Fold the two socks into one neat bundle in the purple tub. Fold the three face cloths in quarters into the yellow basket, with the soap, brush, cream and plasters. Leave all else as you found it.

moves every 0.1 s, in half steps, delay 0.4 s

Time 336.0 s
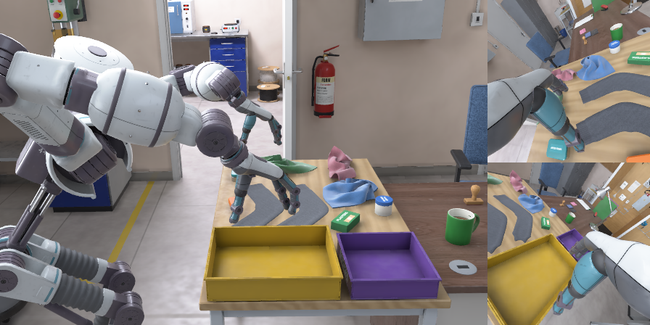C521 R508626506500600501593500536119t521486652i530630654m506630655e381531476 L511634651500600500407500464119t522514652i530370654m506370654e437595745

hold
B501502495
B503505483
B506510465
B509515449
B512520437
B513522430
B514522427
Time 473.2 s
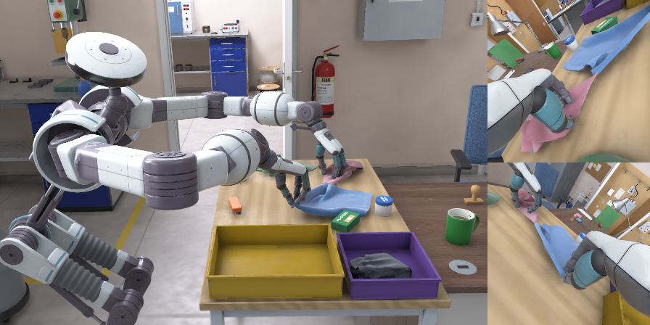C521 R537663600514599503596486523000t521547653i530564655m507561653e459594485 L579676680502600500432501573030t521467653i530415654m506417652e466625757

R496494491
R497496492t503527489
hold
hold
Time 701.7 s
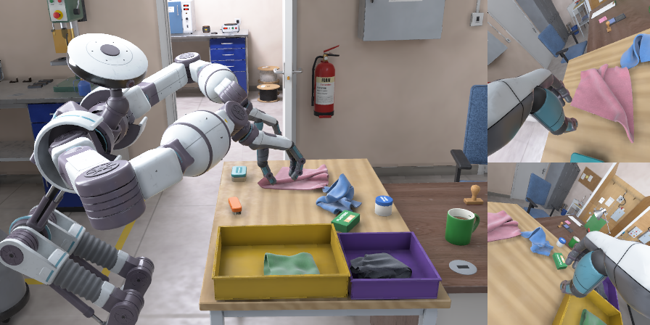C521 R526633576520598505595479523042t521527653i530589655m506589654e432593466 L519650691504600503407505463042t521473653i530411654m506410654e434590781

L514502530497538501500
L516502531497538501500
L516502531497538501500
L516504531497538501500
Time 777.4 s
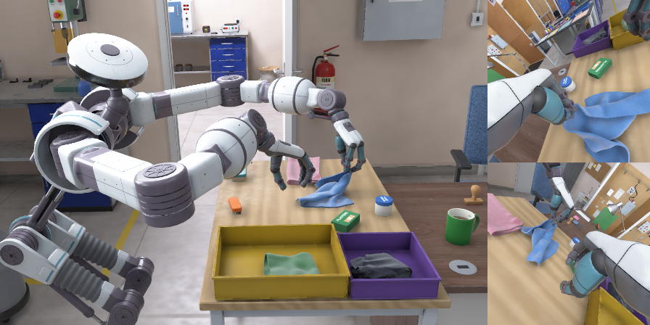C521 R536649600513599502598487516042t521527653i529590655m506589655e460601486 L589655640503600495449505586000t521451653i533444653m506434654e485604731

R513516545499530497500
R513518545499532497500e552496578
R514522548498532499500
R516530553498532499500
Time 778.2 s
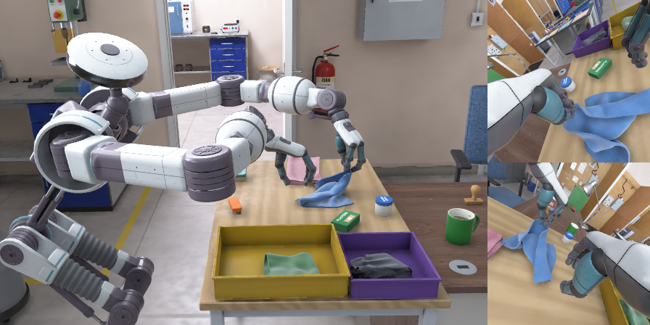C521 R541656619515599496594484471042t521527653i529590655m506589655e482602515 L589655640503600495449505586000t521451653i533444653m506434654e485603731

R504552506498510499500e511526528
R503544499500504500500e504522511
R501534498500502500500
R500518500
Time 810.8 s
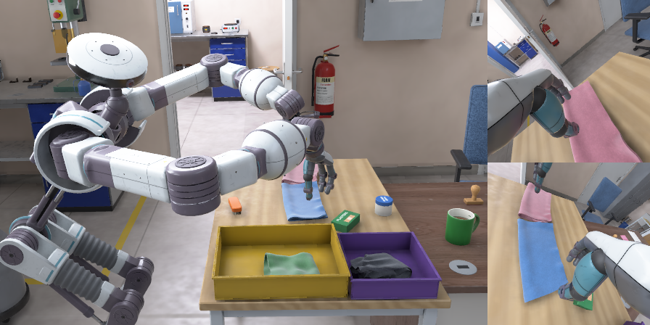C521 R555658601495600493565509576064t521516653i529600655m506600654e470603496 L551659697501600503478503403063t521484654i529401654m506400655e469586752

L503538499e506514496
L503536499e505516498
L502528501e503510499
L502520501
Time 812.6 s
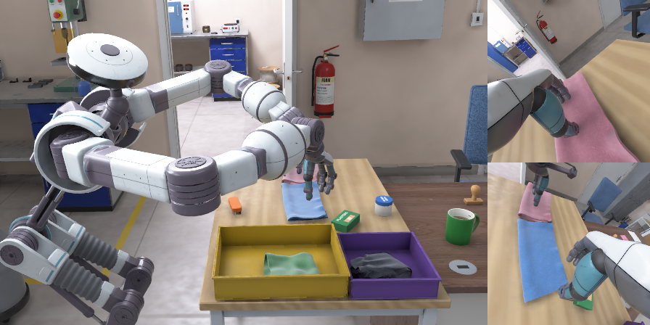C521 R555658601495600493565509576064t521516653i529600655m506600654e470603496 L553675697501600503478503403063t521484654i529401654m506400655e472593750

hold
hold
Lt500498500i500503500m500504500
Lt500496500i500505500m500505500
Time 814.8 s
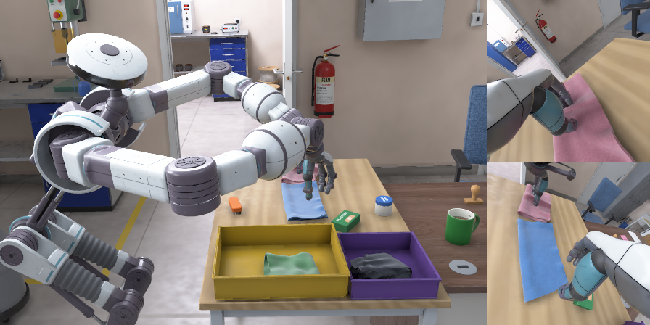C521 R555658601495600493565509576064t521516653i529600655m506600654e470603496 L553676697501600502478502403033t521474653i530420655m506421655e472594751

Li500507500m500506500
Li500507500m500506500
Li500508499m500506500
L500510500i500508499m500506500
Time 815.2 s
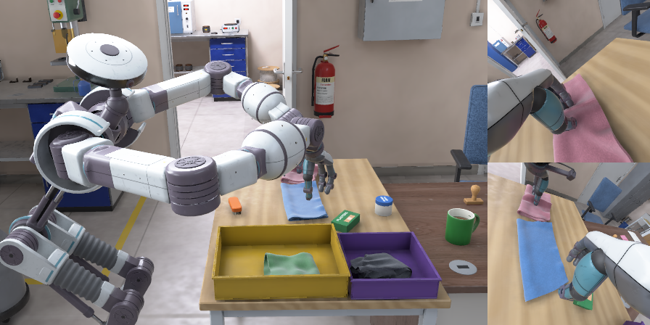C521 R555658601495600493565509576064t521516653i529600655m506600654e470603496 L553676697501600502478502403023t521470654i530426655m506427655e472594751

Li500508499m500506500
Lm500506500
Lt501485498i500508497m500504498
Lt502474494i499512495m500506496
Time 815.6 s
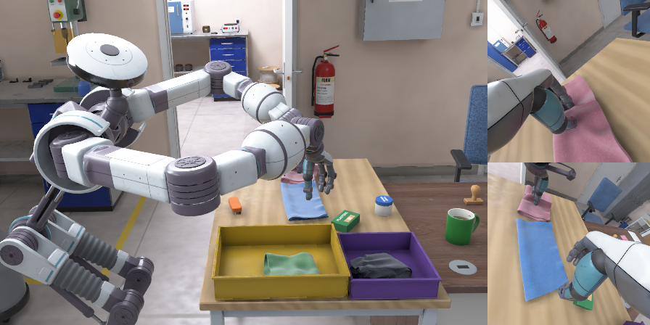C521 R555658601495600493565509576064t521516653i529600655m506600654e470603496 L553676697501600502478502403017t521471653i530433655m506433655e472594751

Lt503465490i499516492m501509494
Li499514493
Li499515493m501508496
Lt503471490
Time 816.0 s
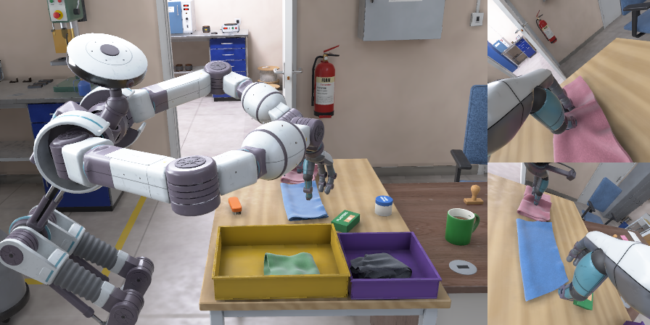C521 R555658601495600493565509576064t521516653i529600655m506600654e470603496 L553676697501600502478502403007t521468654i530443653m506438654e472594750

Lm500509496
L501510503t503470490
hold
Lm500508496
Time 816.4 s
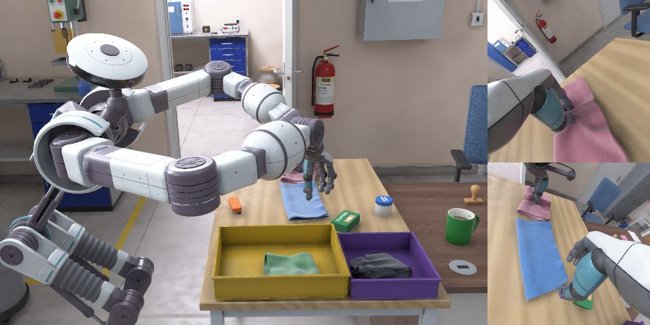C521 R555658601495600493565509576064t521516653i529600655m506600654e470603496 L552676696501600502478502403001t522463653i530442653m507440653e472594750

hold
hold
Lt503469490
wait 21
L502500501500502500500
L503496499502504501500
L503490499502506501500
L503480495502508501500
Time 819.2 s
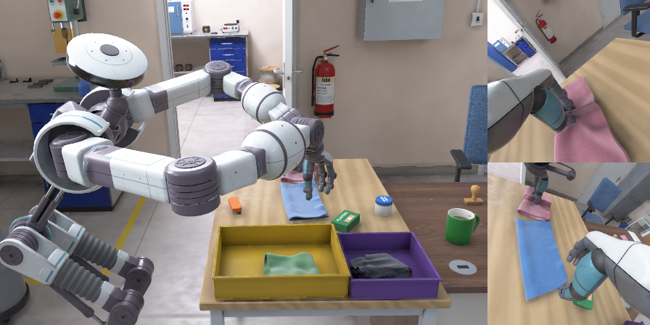C521 R555658601495600493565509576064t521516653i529600655m506600654e470603496 L552676696501600502478502403000t522462653i531442653m506441653e472594751

L504470493500508500500
L503468490500510500500
L503468490500514500500
L506470488500516500500e496480500
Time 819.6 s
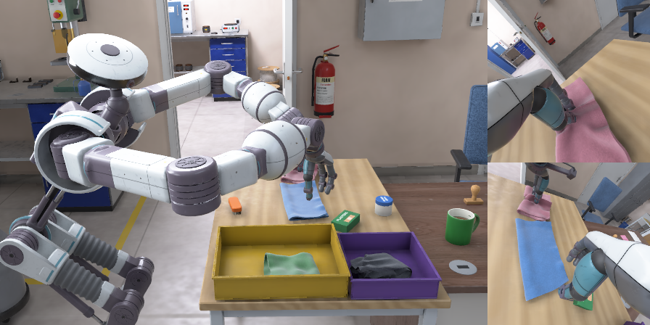C521 R555658601494600493565509576064t521516653i529600655m506600654e470603496 L553673696501600503473503404000t522462653i531442653m506442653e471593751

L507470486500520500500e496480500
L506472483500524500500e495484502
L506474483500524500500e494488504
L507476481500524500500e494488504
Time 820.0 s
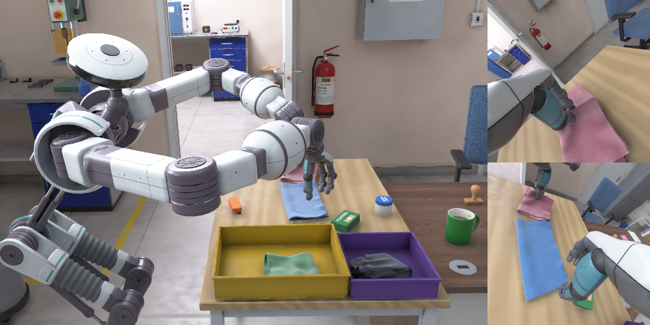C521 R555658601494600493565509576064t521516653i529600655m506600654e470603496 L554667694501600503465503406000t522462653i531442653m506442653e470590751

L507476481500524500500e493490505
L507476481500526500500e493490505
L506482483500524500500e492492507
L508484484498524499500e492494507
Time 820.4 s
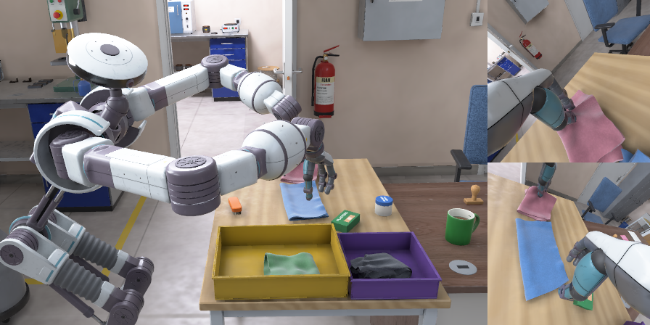C521 R555658601494600493565509576064t521516653i529600655m506600654e470603496 L555662690501600503450503413000t523462653i531442653m506443653e469587752

L508488488498524499500e486494515
L507488490496526498500
L506488492496524498500
L505488491496524498500
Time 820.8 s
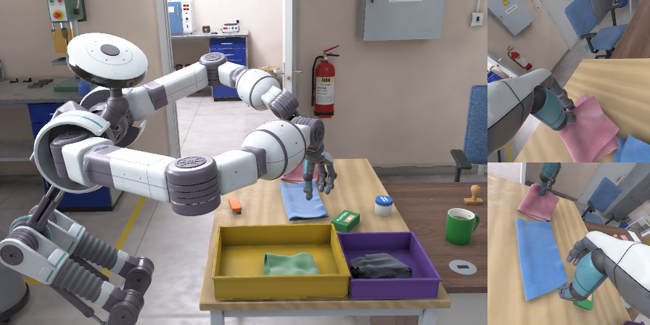C521 R555658601495600493565509576064t521516653i529600655m506600654e470603496 L557657686501600503434503425000t523462653i531442653m506443653e467585753

L505490489496524498500t502470489
L506492492496524498500
L506492492496524498500
L505492494496524498500e481500520
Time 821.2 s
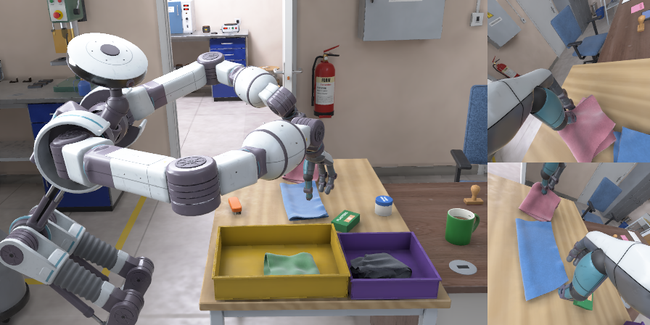C521 R555658601495600493565509576064t521516653i529600655m506600654e470603496 L558655685502600501424502435000t523462653i531442653m506443652e465584756

L505492494496524498500e482498518
L505494494496524498500
L505496496496522498500
L505498498496520498500
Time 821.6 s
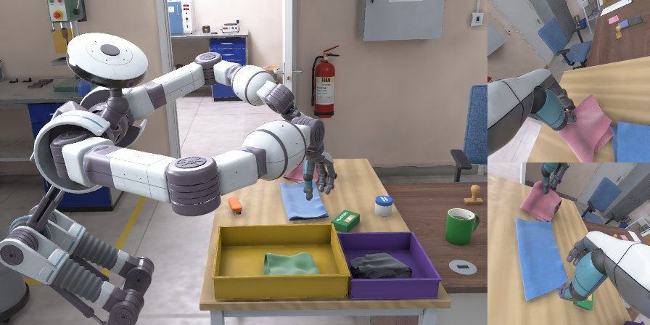C521 R555658601495600493565509576064t521516653i529600655m506600654e470603496 L560653683503600498413502451000t523462653i531442654m506444652e462585759

L504498500496516498500
L503500499496512498500
hold
hold
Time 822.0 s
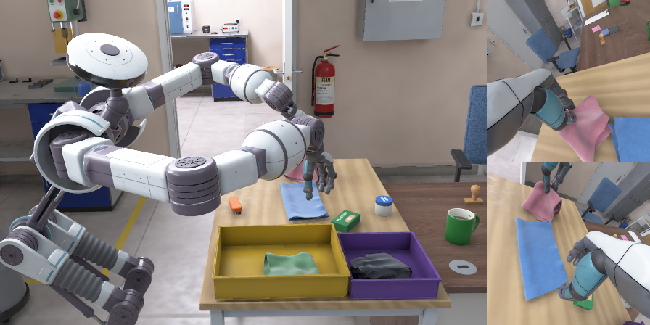C521 R555658601495600493565509576064t521516653i529600655m506600654e470603496 L561652682504600496407502463000t523462653i531442654m506444652e459586762

L500500500
hold
hold
hold
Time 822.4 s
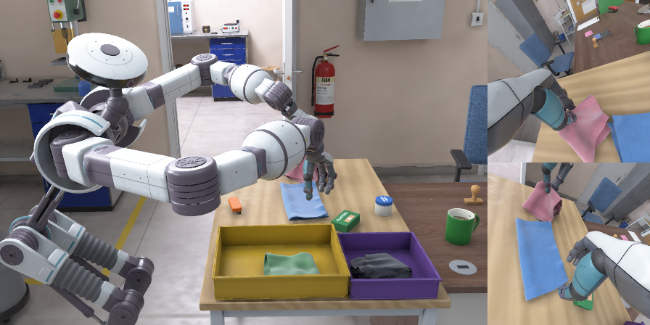C521 R555658601495600493565509576064t521516653i529600655m506600654e470603496 L561652682505600495405503468000t523462653i531442654m506444652e458587764

R498498499500506500500 L503500499500504500500
R497494501501512498500 L503498499498508499500
R496492500501518498500 L505498498496512500500
R493490501501524498500 L505498498496514500500
R493490501502530496500 L508498497496516500500
R493488501502532496500 L509496496494518499500e492502507
R493488501502534496500e494482495 L511496496494520499500
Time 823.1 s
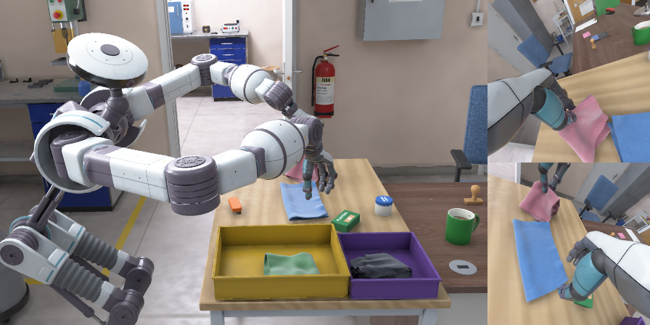C521 R554657601495600494572508569064t521516653i529600655m506600654e469602495 L562652681504600493404502474000t523462653i531442654m506444652e457588765

R492488503503534495500e495476497 L508496497494520499500
R492490503501534494500e499484502 L508498497491520500500
R489490504500534496500e501490503 L508498497491520500500
R492492503502534496500e504490506 L511498496494520499500
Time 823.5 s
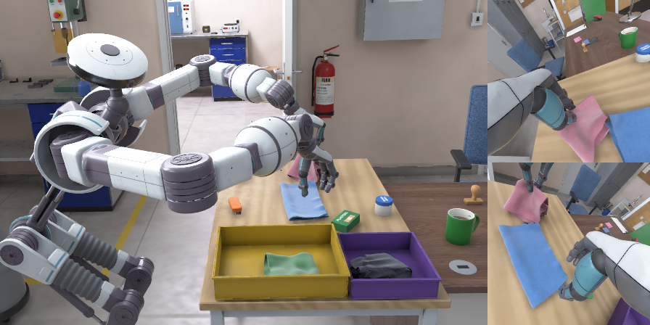C521 R553655601496600497586505551064t521516653i529600655m506600654e468599494 L564652680503599489401502486000t523461653i531442654m506444652e455589766

R492492503502534496500e504484509 L510496494494520499500
R492496503500534496500 L509498496494520499500
R491496504500534496500 L509498496492520498500
R491498504500534496500 L508502497491520500500
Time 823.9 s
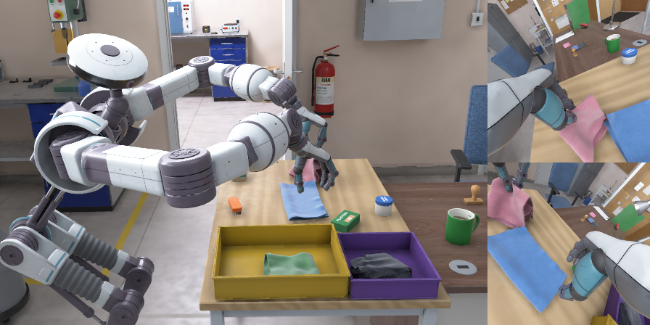C521 R552653602499600499595502531064t521516653i529600655m506600654e467596494 L565651679502599484400501498000t523461653i531442654m506444652e454590768

R494498504500534496500 L509498496493520501500
R494498504501534498500 L507500495493520501500
R491500504501534498500e517488524 L507500495493520501500
R491500504499534497500e518486527 L509500496493520501500
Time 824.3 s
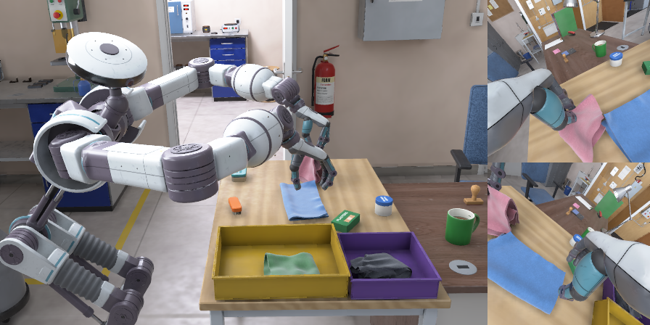C521 R550652603501600500600499507064t521516653i529600655m506600654e469595497 L567651678500598480401502512000t524461653i531442654m506444652e454592768

R492500507498534499500e520488531 L509500496495518502500
R493500510499534502500e524490537 L511498492495518502500
R493506510499534502500e525492540 L509502491494518504500
R494506512499534502500 L509502491494518504500m500504498
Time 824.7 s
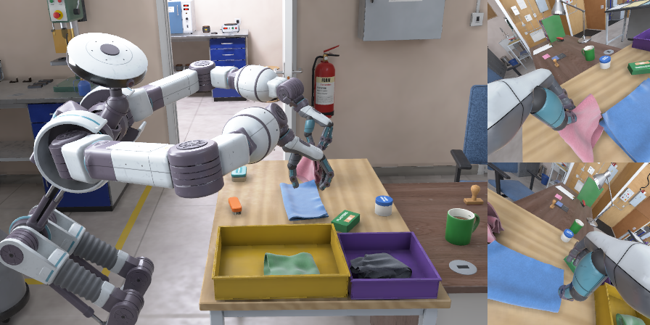C521 R548652603503600500598497483064t521516653i529600655m506600654e472593501 L568651677495597476404502526000t524462653i531442654m507445652e455595768

R494506512499534502500 L509498491494518504500
R491508513499534502500 L508500493495518502500
R493506514497534501500 L509500491495518502500
R495506515497534501500e526498549 L507500490494518504500
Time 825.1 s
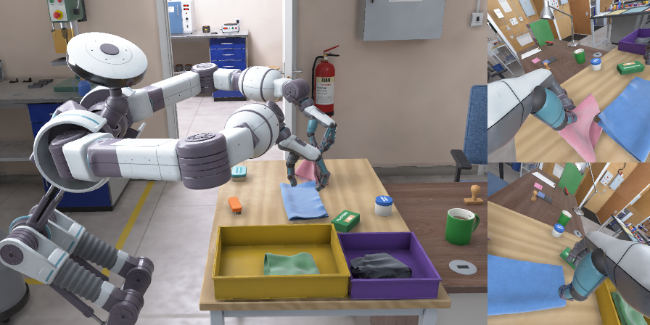C521 R547652605503600500590497457064t521516653i529600655m506600654e477592508 L570650675490596472408502540000t524462653i531442654m506445652e458597766

R495508518499534502500e523480552 L507500490494518504500e520514483
R495510518500534500500e520464553 L507502495494516504500
R494504520500534500500e515454555 L508492493495516502500
R493510519499534502500e517462560 L503504495495518504500
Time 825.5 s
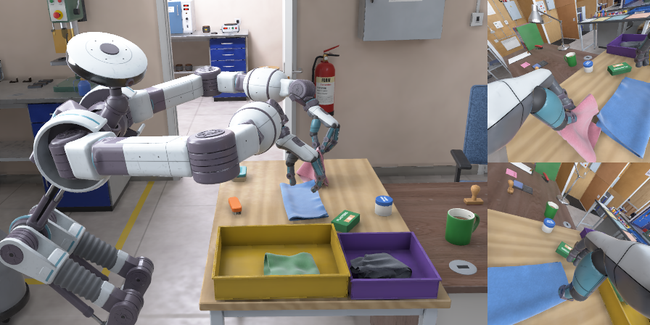C521 R545654608502600499579498438064t521516653i529600655m506600654e482592517 L571650673485594471413502550000t524462653i531442654m506445652e461602763

R496508521499534502500e515464559 L505502494495518502500
R498512521499534502500e513462563 L505502494495514502500
R497516523500534500500e512466564 L503504495496510503500
R498516526498534499500e513474567 L501500498499506502500
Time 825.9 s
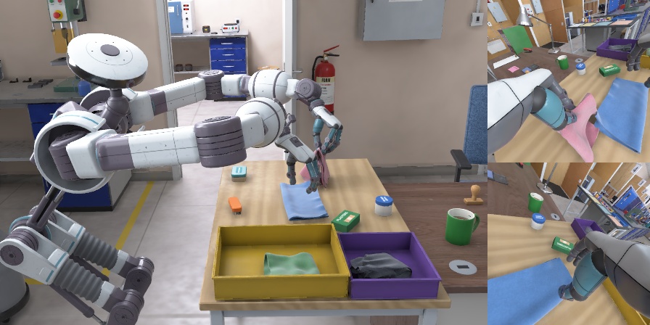C521 R544656612502600499559498419064t521516653i529600655m506600654e485585528 L572650672479593469421502561000t524462653i531442654m506445652e465604760

R498518530500534500500e513478572 L501498498499506502500
R499522533499534502500e512482573 L501498498
R500526536499534502500e514498570 L502502496499504502500
R500526536500532500500
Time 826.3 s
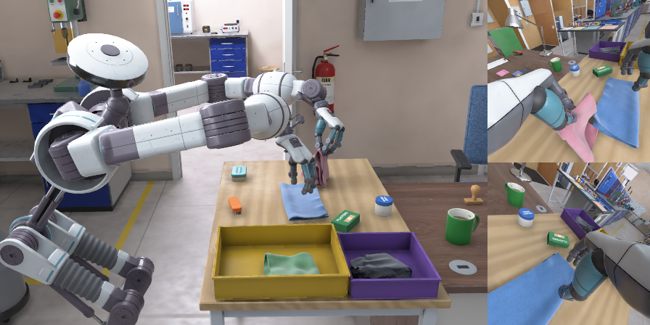C521 R544659617502600498537498407064t521516653i529600655m506600654e488578540 L573650671476592469425503566000t524462653i531442654m506445652e467606757

R500526531500528500500 L501500498500504500500
R499522524500520500500e510514543 L500502500
R502514519500514500500e504500536 L500500500500502500500
R500506509500508500500e501494521
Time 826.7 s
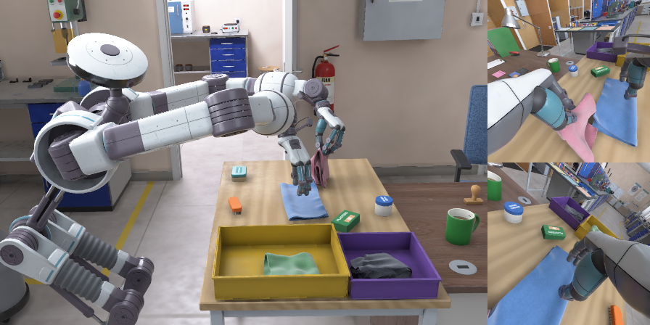C521 R544663623501600498517498401064t521516653i529600655m506600654e491578554 L573650670475591469426503568000t524462653i531442654m506445651e468606756

R500500504e501500507
hold
hold
hold
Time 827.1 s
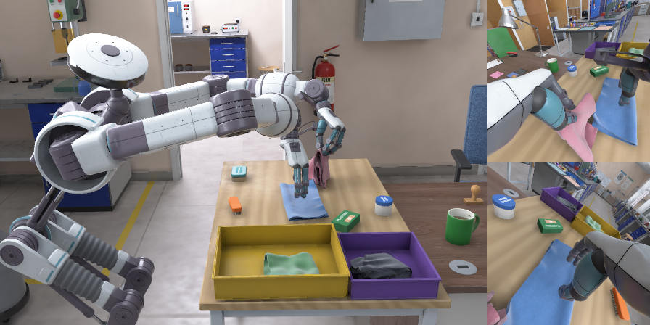C521 R544667627501600498505498400064t521516653i529600655m506600654e492579560 L573650670474591469427503569000t524462653i531442654m506445651e469607756

hold
hold
hold
hold
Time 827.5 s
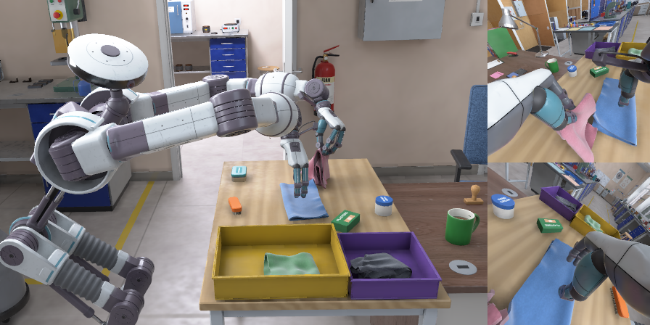C521 R544667627501600498505498400064t521516653i529600655m506600654e492579560 L573650670474592469427503569000t524462653i531442654m506445651e469607756

hold
R500502500
R500508500 L500502500
R500514500 L503506499
R500520500 L503508499
R500522500 L503508499
R500522500 L502508501
R500518500 L502506501
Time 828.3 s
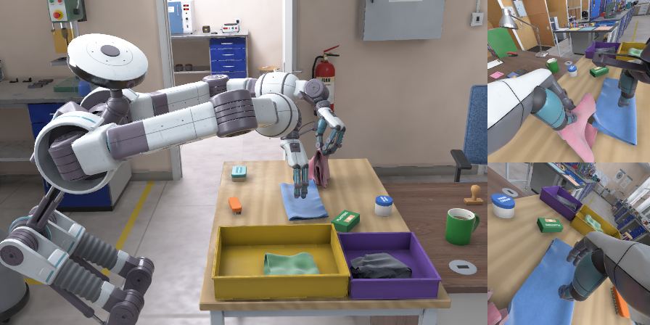C521 R544668627501600498506498400064t521516653i529600655m506600654e492580560 L573651670474592469427503569000t524462653i531442654m506445651e469607756

R500512500 L502504501
hold
hold
hold
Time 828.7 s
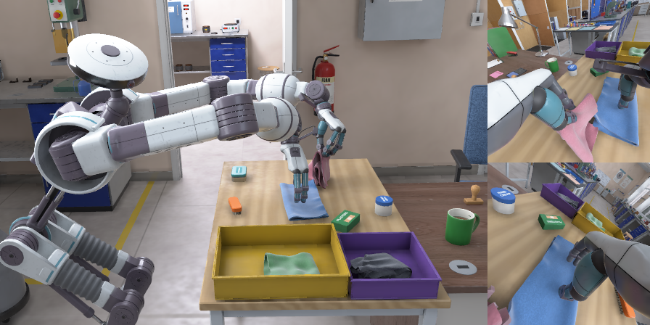C521 R544672627500600498506498400064t521516653i529600655m506600654e493583561 L574653670474591469427503569000t524462653i531442654m506445651e469608755

R500500500
R500504500
R500506500
R500508500499500502500
R500508500
R500508500
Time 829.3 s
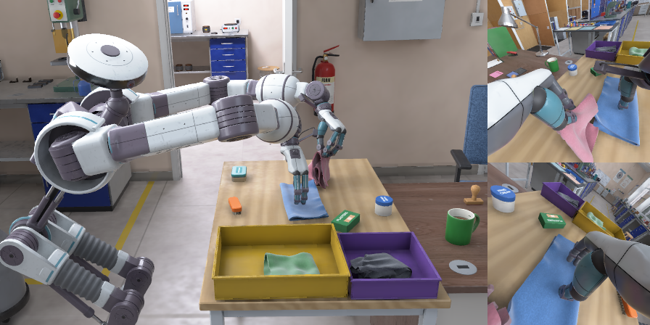C521 R544673627501600498506498400064t521516653i529600655m506600654e493584561 L574653670474592469427503569000t524462653i531442654m506445651e469608755

R500508500
R500508500
R500508500
Rt500501501
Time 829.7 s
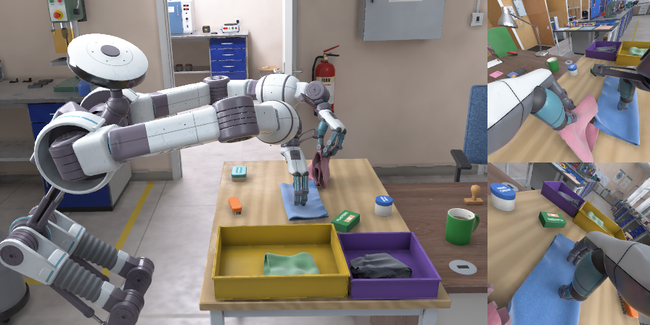C521 R544675627500600497506497400064t521516653i529600655m506600654e493585561 L574653670474592469427503569000t524462653i531442654m506445651e469608755

R500506500
hold
Ri501499499
hold
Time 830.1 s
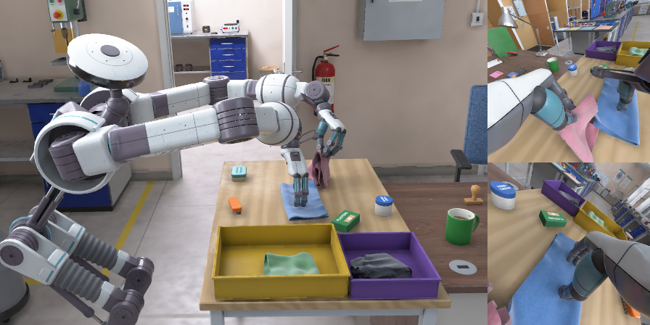C521 R544675627500600498505498400063t521516654i530600655m506600654e493585561 L574653670474592469427503569000t524462653i531442654m506445651e469608755

hold
Rt500502499i500498500m500498500
Rt500505500i500495501m500495500
R501508503
Rt500505500i500495500m500495500
R501508503t500505500i500494500m500495500
R499508502m500495500
R499508502t500505500i500495500m500495500
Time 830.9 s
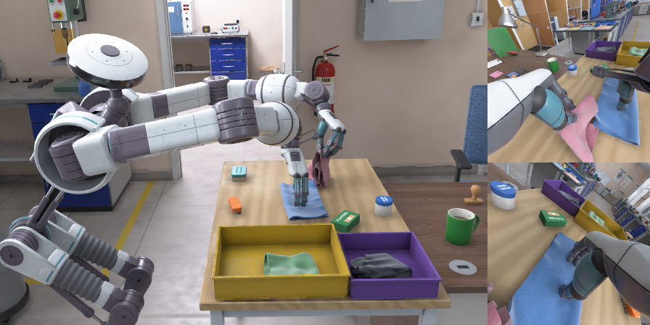C521 R544675628500600498506498400057t521518654i530596655m506596654e493585561 L574653670474592469427503569000t524462653i531442654m506445651e469608755

R499508502t500505500i500494500m500495500
R501508503t500505500i500494500m500495500
R501508503t500506500i500494500m500495500
R501508503t500506499i500494499m500495500
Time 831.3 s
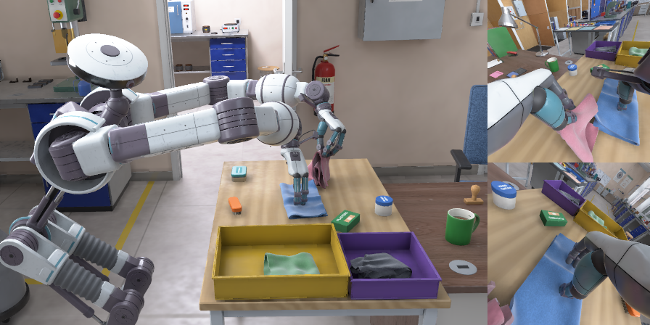C521 R544675628500600498505498400050t521520654i530591655m506591654e493585562 L574653670474592469427503569000t524462653i531442654m506445651e469608755

R501508503t501507499i500494499m500495500
R499508502t501507500i500494500m500495500
R499508502m500496500
R501508503t500505500i500496500m500496500
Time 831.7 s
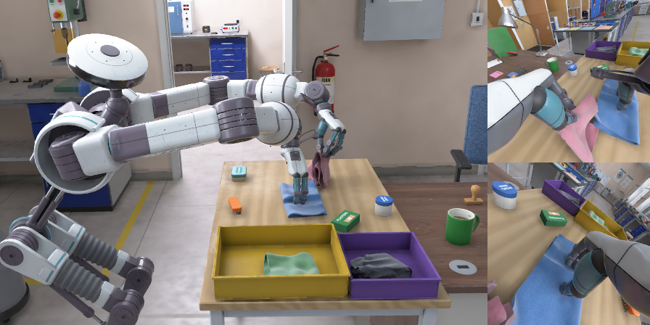C521 R544675629500600498506498400039t521524653i530584654m506584654e494586562 L574653670474592469427503569000t524462653i531442654m506445651e469608755

R500508504t500507500i500494500m500496501
Rt500507500m500496501
R501508503t500507500i500494500m500495500
R501508503t500508500i500494500m500494500
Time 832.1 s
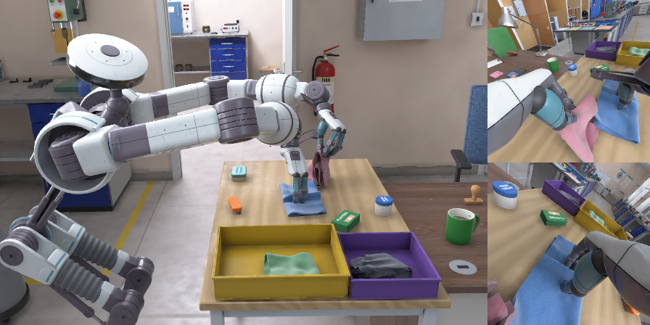C521 R544675629500600498506498400031t521528654i530580655m506580654e494586563 L574652670474592469427503569000t524462653i531442654m506445651e469608755

Rt500508499i500493499m500494499
R501508503t501508499i500493499m500495500
R501510503t501508499i500493500m500495500
R501508503t501502499m500495500
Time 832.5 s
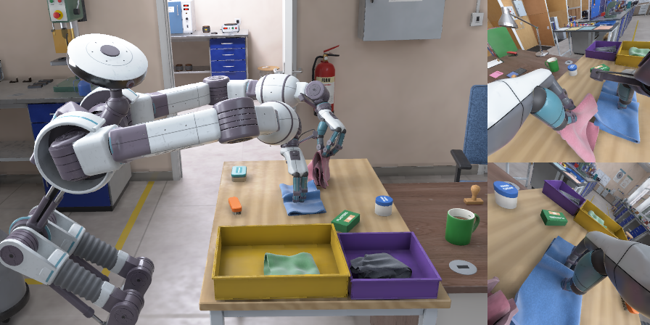C521 R544675630500600498506498400018t521534654i530573655m506573655e494586563 L574653670474592469427503569000t524462653i531442654m506445651e469608755

R501508503i500493500m500495500
R500508504i500499499m500494500
Rm500494500
R500508504m500494499
